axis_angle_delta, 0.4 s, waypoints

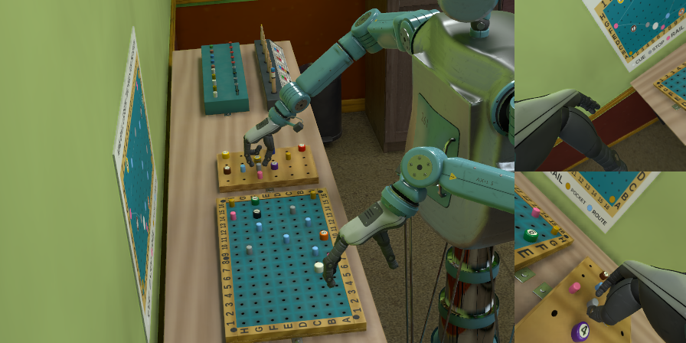R 387 -562 48, 6 -1 -100, 98 -17 6, 11, tips 15 28 124, 15 65 126, 6 43 74. L 416 344 328, 0 0 -100, -100 0 0, 96, tips 15 12 123, 21 -106 124, 4 -106 125. Base. Camera 815 1382 1189, -18 -84 -51, -97 25 -6

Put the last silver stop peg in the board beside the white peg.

right position: 0.0 -0.1 -0.6; rotation: -0.83 -0.44 0.33 0.1; gripper: 0.1; thumb: 0.0 0.6 0.0; index: 0.1 -0.9 0.0; middle: 0.0 0.0 -0.1
left position: 0.0 0.0 0.0
base: 0.0 0.0 0.0
